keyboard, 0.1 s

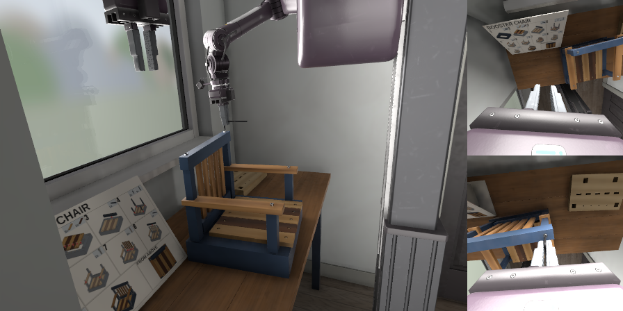R -42 169 1014, 6 100 -3, 41 0 91, 4. L -172 -30 575, 0 100 0, 62 0 79, 20. Base. Camera 546, -2 29 96, 100 7 0

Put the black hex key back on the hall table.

R> r2 x4
